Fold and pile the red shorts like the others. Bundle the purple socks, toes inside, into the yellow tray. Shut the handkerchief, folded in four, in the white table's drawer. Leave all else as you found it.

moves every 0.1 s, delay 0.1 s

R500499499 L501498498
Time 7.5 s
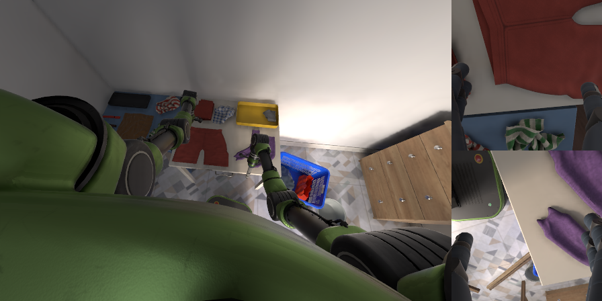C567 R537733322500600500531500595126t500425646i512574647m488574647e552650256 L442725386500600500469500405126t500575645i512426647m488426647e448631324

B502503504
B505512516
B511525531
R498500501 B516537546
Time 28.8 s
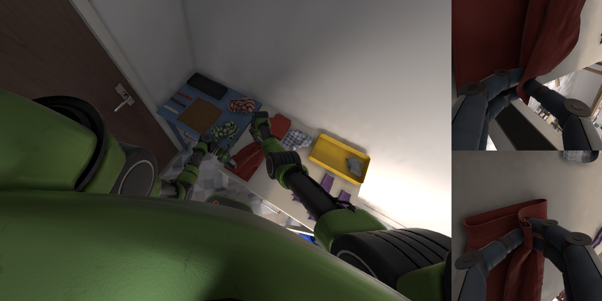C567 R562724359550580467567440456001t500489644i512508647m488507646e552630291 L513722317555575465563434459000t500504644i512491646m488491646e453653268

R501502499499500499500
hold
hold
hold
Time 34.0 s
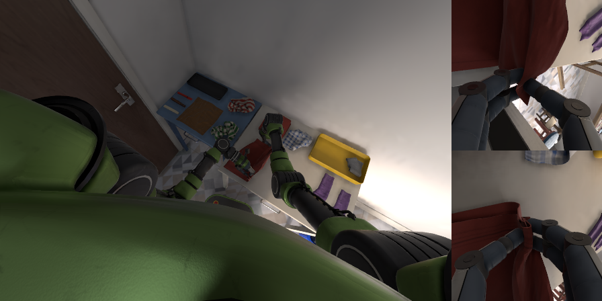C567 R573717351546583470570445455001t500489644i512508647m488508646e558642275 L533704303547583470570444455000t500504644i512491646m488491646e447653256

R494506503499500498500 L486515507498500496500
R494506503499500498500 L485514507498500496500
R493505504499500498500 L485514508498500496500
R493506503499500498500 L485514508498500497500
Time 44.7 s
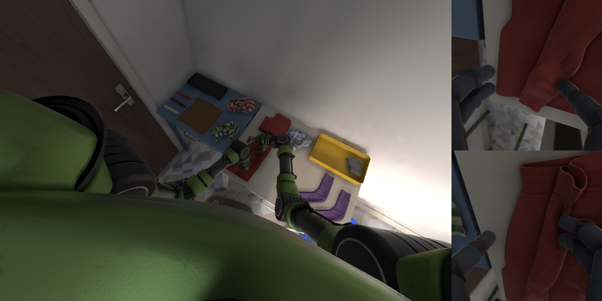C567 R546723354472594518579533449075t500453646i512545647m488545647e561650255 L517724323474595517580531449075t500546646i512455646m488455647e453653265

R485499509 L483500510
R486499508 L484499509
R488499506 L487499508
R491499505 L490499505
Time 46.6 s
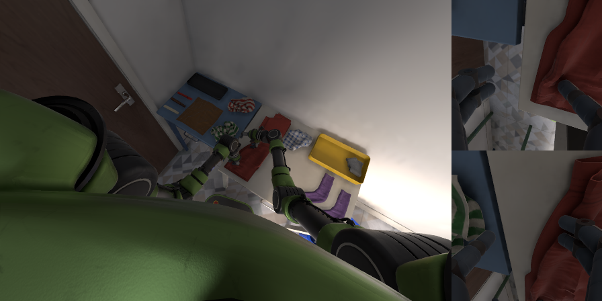C567 R535723363472594518579534449075t500453646i512545647m488545647e559648262 L503724331474595517580531449075t500546646i512455646m488455647e451653263

R486499510 L482499510
R486499510 L482499510
R486498510 L483499510
R486498510 L483499509
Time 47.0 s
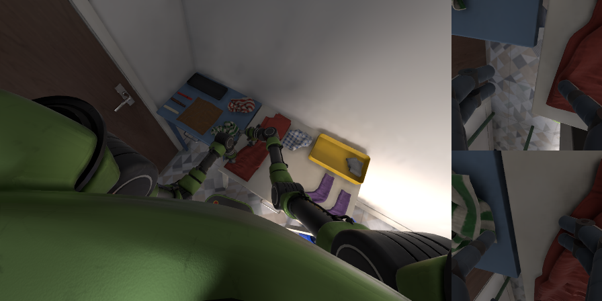C567 R531723366472594518579533449075t500453646i512545647m488545647e558646266 L497724335474595517580531449075t500546646i512455646m488455647e451653262

R488498509 L484499508
R490499507 L487499507
R492498506 L490499505
L494499503
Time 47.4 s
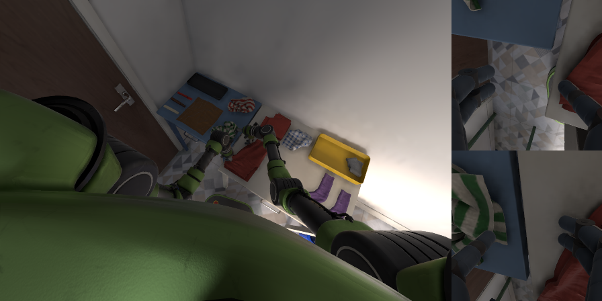C567 R527723369472594518579533449075t500453646i512545647m488545647e557644270 L493724337474595517580531449075t500547646i512455646m488455647e451653262

L497499501
hold
hold
hold
R501497499501499499500t500502500i500498500m500497500 L500498499
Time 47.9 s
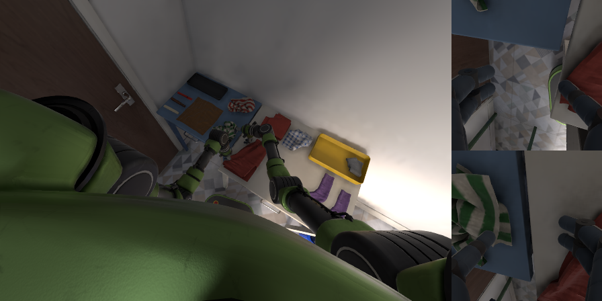C567 R525723370472594518579534449075t500453646i512545647m488545647e556644271 L491724338474595517580531449075t500547646i512455646m488455647e451653262

R502494498501497498500t500511500i500489500m500489500 L500496499
R504491497501494496500t500512500i500488500m500488500 L500494499
R505488496500492494500t500512500i500488500m500488500 L500492498t500499500
R507485496500490492500t500512500i500488500m500488500 L501490498
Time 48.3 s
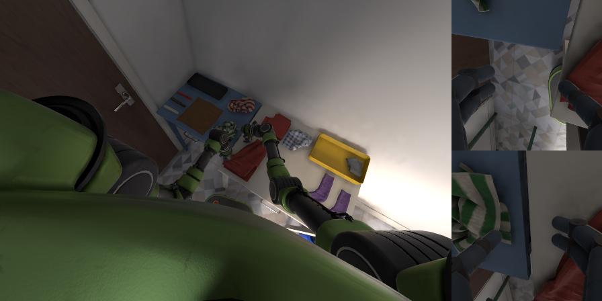C567 R526721370473595518582532452056t500463646i512536647m488536647e556644270 L491723338474595517580531449075t500547646i512455646m488455647e451653262

R508483495500488490500t500503500i500497500m500497500 L501489497
R509481494501485489500t500514497i500489498m500490498 L502488497
R510481493501483488500t500505500i500495500m500495500 L503488496
R512484492501481488500t500512497i500491498m500491498 L504491495
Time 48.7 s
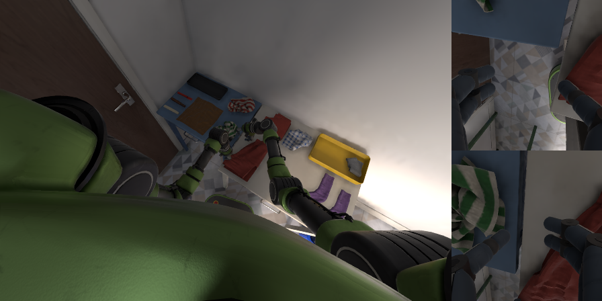C567 R529716368481597515590523464034t500475645i512526646m488526646e556644270 L491719338474595517580531449075t500547646i512455646m488455647e451653262

R513489492501481488500t500499501i500500501m500499501 L505494494
R514493492501481489500 L507497493
R514495492501481490500i500502501 L509498492
R515496491500481491500 L512499490
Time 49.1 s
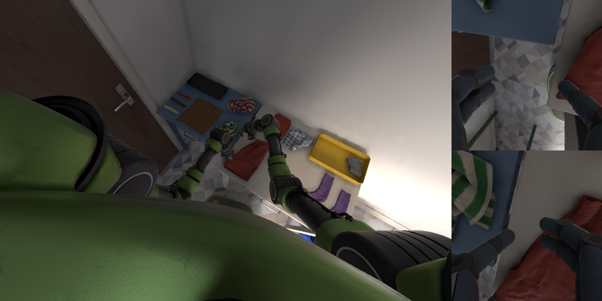C567 R533713366491599514598511484030t500477645i512524647m488523647e556644270 L493718336474595517580531449075t500546646i512455646m488455647e450653261

R515497490500481492500t500499500 L515499488
R516498490500481493500 L518500487
R516498490500481493500 L520500486
R516498490500481492500 L521500485
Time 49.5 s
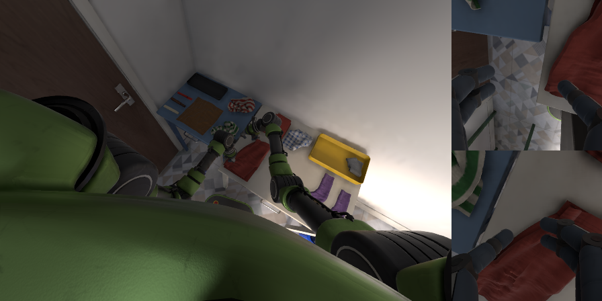C567 R538712363497599513600503505032t500475645i512524647m488524647e557644271 L498717333474595517580531449074t500546646i512455646m488455647e450653261

R515498490500481492500 L522500485
R515498490501481492500 L522500484
R515498490501481492500 L522500485
R515499490501481492500 L521500485
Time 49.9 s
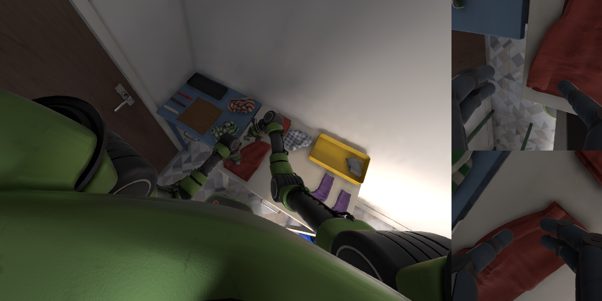C567 R543712361502599513597494525032t500475645i512524647m488524647e557643272 L505718328473595517580531449074t500546646i512455646m488455647e450653261

R515499490500481492500 L520500486
R514499490500481492500 L518500487
R514499490500481492500 L516501489
R512499490500481493500 L513501491
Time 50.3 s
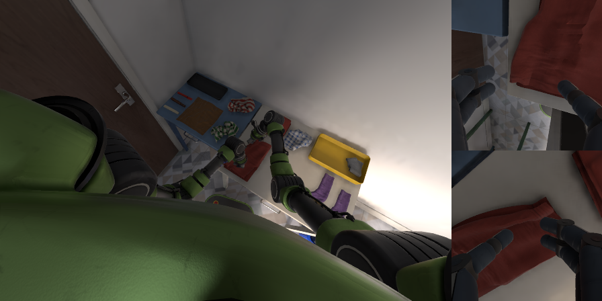C567 R548712358508599515588486545032t500475645i512524647m488524647e557644271 L511718324473595517580531449074t500546646i512455646m488455647e451653262

R512499491501481493500 L510501492
R511499491501482493500 L508503494
R510499491501483493500 L507505495
R509499492501484493500 L506508496
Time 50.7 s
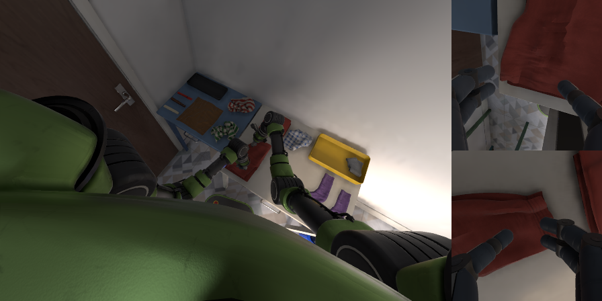C567 R552712355512598518576479562032t500475645i512524647m488524647e557644270 L514719322474595517580531449074t500546646i512455646m488455647e451653263

R509500492501484493500 L505510496
R508500494502485494500 L504511496
R507499494502487495500 L503511497
R505499495501489496500 L502509498
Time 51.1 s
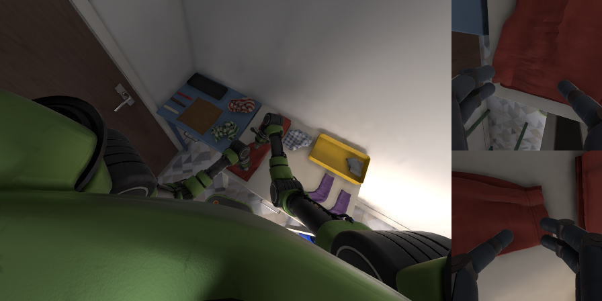C567 R555712353515596522563473573032t500475645i512524647m488524647e557645268 L516722321474595517580531449074t500546646i512455646m488455647e452653264

R504500495501491496500 L501508498
R503500496501493497500 L500506498
R503500497501494497500 L500505499
R502499498
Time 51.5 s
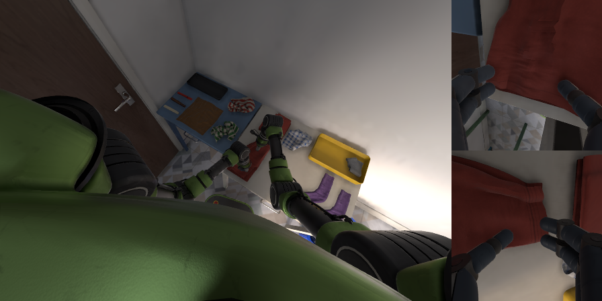C567 R556712352516595525554470579032t500475645i512524647m488524647e557646266 L516724321474595517580531449074t500546646i512455646m488455647e453653264

hold
hold
hold
L501500498
L502500497
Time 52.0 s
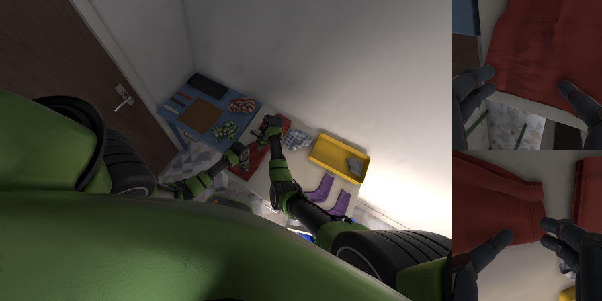C567 R557712352517595526552469580032t500475645i512524647m488524647e557646265 L516725321474595517580531449074t500546646i512455646m488455647e453653264

L505500495
L506499494t500501500
L507499493
L507500492
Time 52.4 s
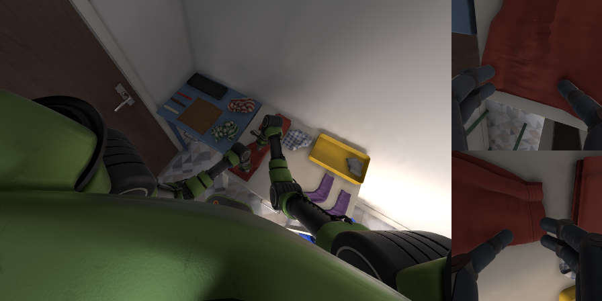C567 R557712352517595526552469580032t500475645i512524647m488524647e557646265 L518725320474595517580531449074t500546646i512455646m488455647e453653264

L508500492
L507500492
L507499494
L505500495
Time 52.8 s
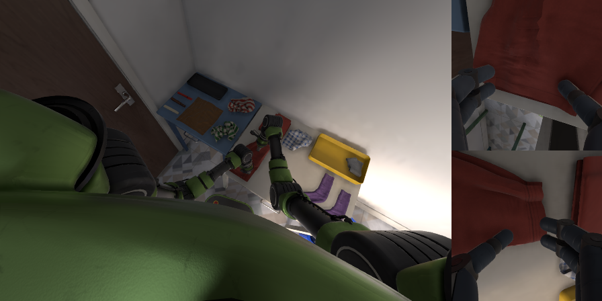C567 R557712352517595526552469580032t500475645i512524647m488524647e557646265 L520725317474595517580531449075t500547646i512455646m488455647e453653265

hold
hold
L501499498
hold
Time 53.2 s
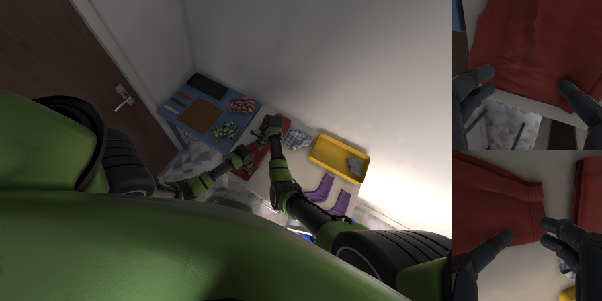C567 R557712352517595526552469580032t500475645i512524647m488524647e557646265 L521725317474595517580531449075t500547646i512455646m488455647e454653265

hold
hold
L501500498
L503500496
L505500494
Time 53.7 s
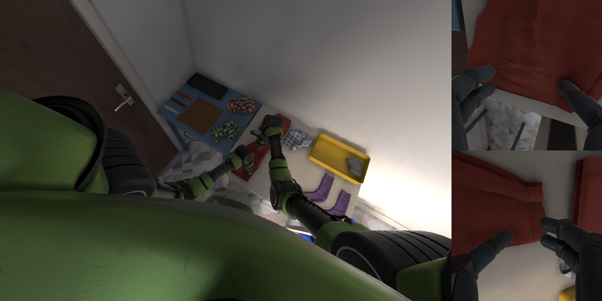C567 R557712352517595526552469580032t500475645i512524647m488524647e557646265 L522725316474595517580531449075t500547646i512455646m488455647e454653265

L506500493
L506500493
L506500494
L504500495
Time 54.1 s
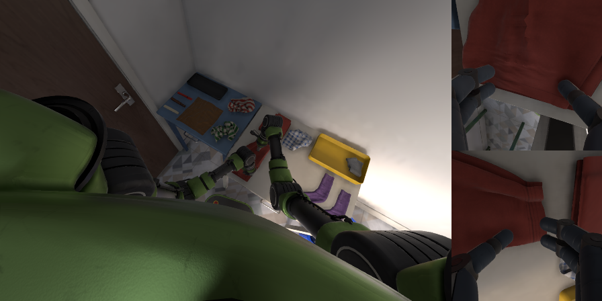C567 R557712352517595526552469580032t500475645i512524647m488524647e557646265 L523725314474595517580531449075t500547646i512455646m488455647e454653265

hold
hold
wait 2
L500498499
L500495499
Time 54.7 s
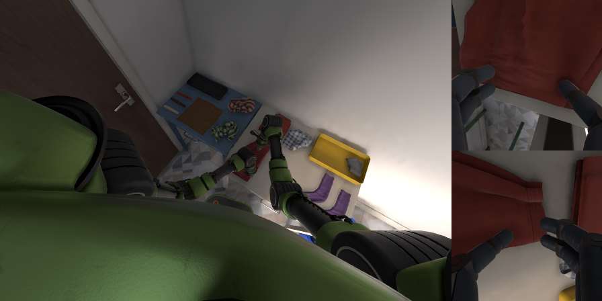C567 R557712352517595526552469580032t500475645i512524647m488524647e557646265 L524726314474595517580531449075t500547646i512455646m488455647e454653265

L500491499
L499487499
L499483500
L499481500
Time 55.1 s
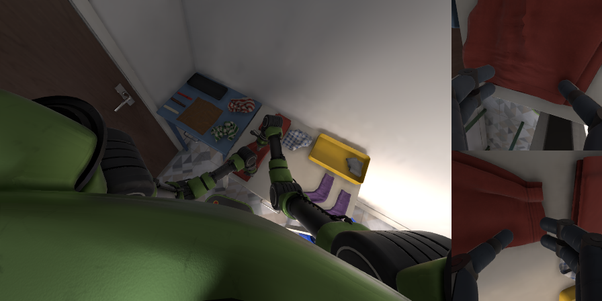C567 R557712352517595526552469580032t500475645i512524647m488524647e557646265 L524723314474595517580531449075t500547646i512455646m488455647e454653265

L499480500500500499500
L497480500499500498500
L491480502498500497500
L482481504497500496500
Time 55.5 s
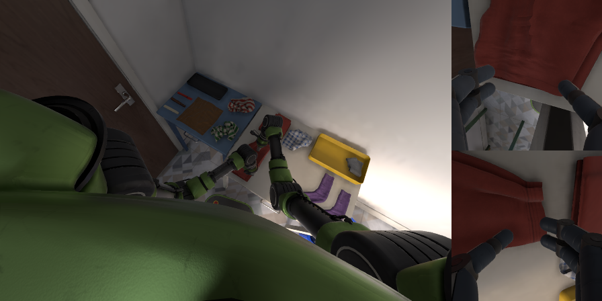C567 R557712352517595526552469580032t500475645i512524647m488524647e557646265 L524718314475595517580530449075t500547646i512455646m488455647e453653264

L472483507497500495500
L463484509496500494500
L457485512496500494500
L453485514497500495500
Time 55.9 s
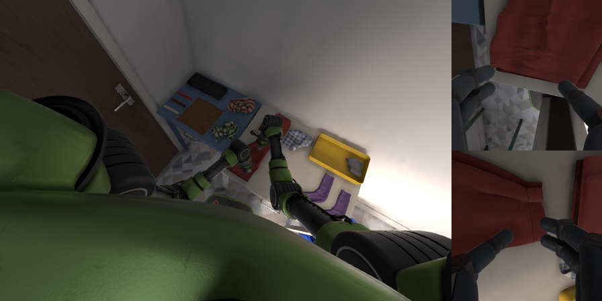C567 R557712352517595526552469580032t500475645i512524647m488524647e556646265 L517712316480597513582524448075t500547646i512455646m488455647e449653261

L451486515497500495500
L451487515497500495500
L454489515497499495500
L456490515497498495500
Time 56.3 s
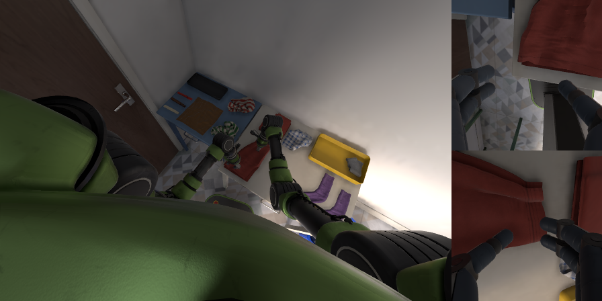C567 R557712352517595526552469580032t500475645i512524647m488524647e557646266 L502708321486599509583516447075t500547646i512455646m488455647e445653254

L457491516497497496500
L457491517497497496500
L456491518497497496500
L456492519498497496500
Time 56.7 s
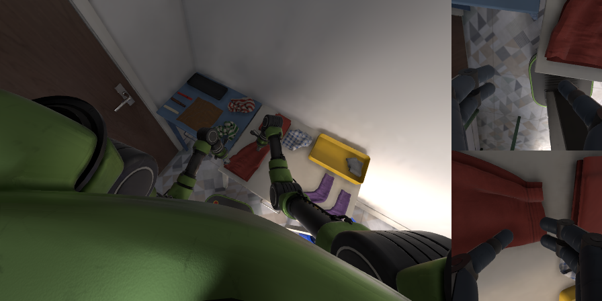C567 R557712352517595526552469580032t500475645i512524647m488524647e557646266 L488705326492600505585510448075t500547646i512455646m488455647e447653251

L457493519498497496500
L459494519498497497500
L465496516498497497500
L476497511
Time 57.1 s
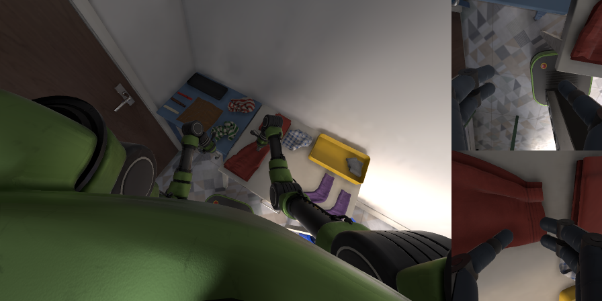C567 R557712352517595526552469580032t500475645i512524647m488524647e557646266 L475702332497600502587504451075t500547646i512455646m488455647e451653253

L487499506
hold
hold
L500499499
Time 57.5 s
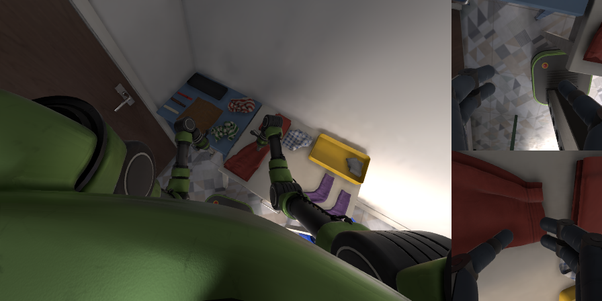C567 R557712352517595526552469580032t500475645i512524647m488524647e557646265 L469702335499600501588502453075t500547646i512455646m488455647e452653256

hold
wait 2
B501500500
B508498500
B519495500
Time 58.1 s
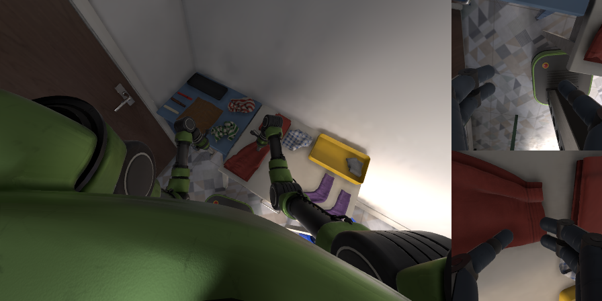C567 R557712352517595526552469580032t500475645i512524647m488524647e557646266 L469702335498600501588502453075t500547646i512455646m488455647e452653256

B527492500
B525493500
B514496500
hold
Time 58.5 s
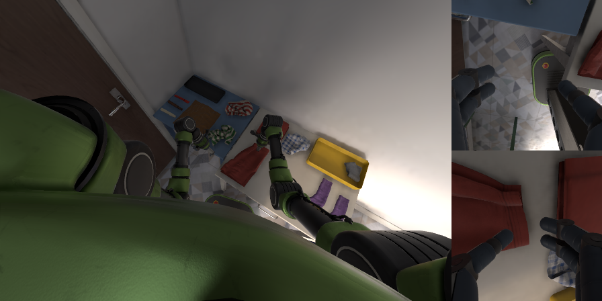C566 R558712357517595526551469580032t500475645i512524647m488524647e557646269 L470702339498600501588502453075t500547646i512455646m488455647e452653259

hold
hold
hold
hold
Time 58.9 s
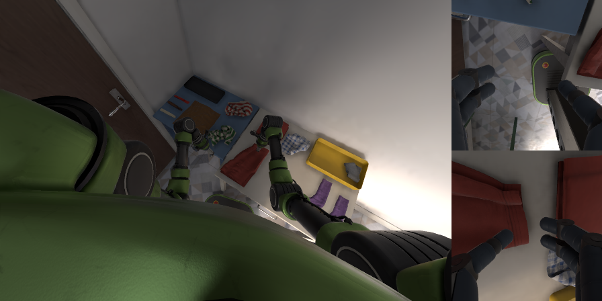C566 R556711355517595526551468580032t500475645i512524647m488524647e557647269 L468701337499600502588502453075t500547646i512455646m488455647e452653259

hold
hold
hold
hold
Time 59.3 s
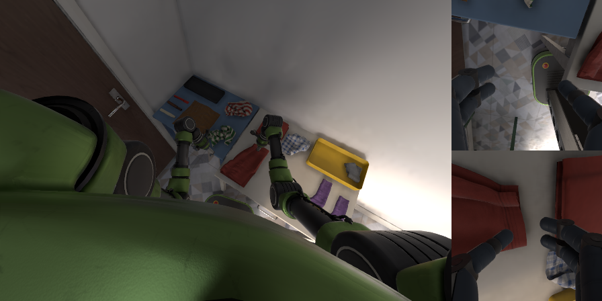C567 R559710352517595525552469580032t500475645i512524647m488524647e559644264 L471700334498600501588502452075t500547646i512455646m488455647e453651256

hold
hold
hold
hold
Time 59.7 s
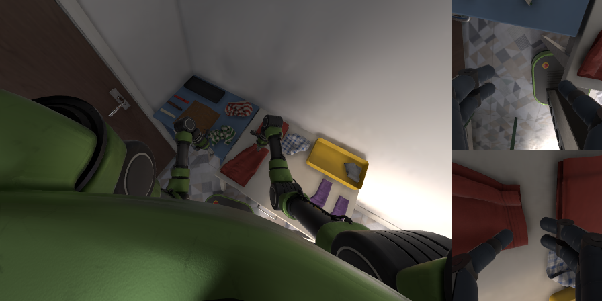C566 R557712355517595526551469580032t500475645i512524647m488524647e557646269 L469702338499600501588502453075t500547646i512455646m488455647e452653259

R500502499 L500501499
R500507498e500508500 L500507498e500508500
R500516498e500517500 L500516498e500517500
R500524498e500525501 L500525498e500525501
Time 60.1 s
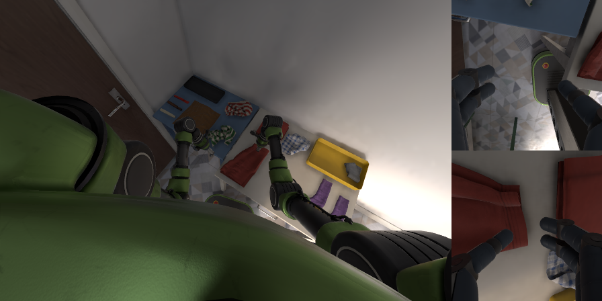C567 R559711351517595526552469580032t500475645i512524647m488524647e559644265 L471701334498600501588502452075t500547646i512455646m488455647e454651256

R500526499e500528501 L500527499e500528501
R500522500e500524501 L500522500e500524501
R500513500 L500513500
hold
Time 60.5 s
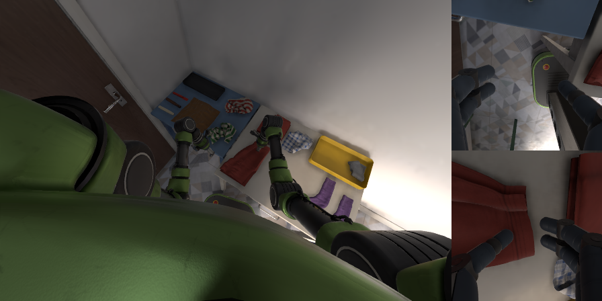C567 R550712353517595526551469580032t500475645i512524647m488524647e550646266 L462702335498600501588502453075t500547646i512455646m488455647e445653257

hold
hold
R500500499499500501500
R501500499498500502500
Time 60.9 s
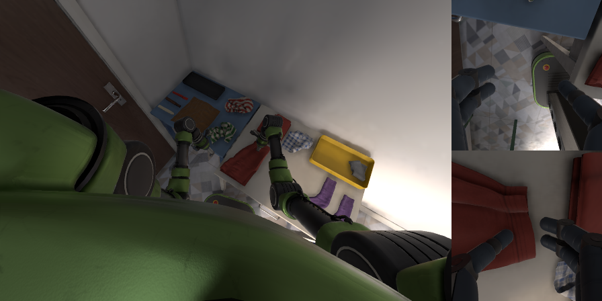C567 R559712353517595526551469580032t500475645i512524647m488524647e559647266 L471702335498600501588502453075t500547646i512455646m488455647e454654256

R501500500496500503500
R502500500495500504500
R502499500493500505500
R502500499491500505500
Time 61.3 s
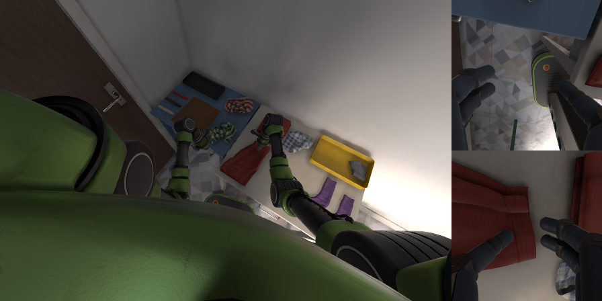C567 R559712353514597522552474581032t500475645i512524647m488524647e560646269 L471702335498600501588502453075t500547646i512455646m488455647e454654256

R502501501490500506500
R502502500492500505500
R501502501494500504500
hold
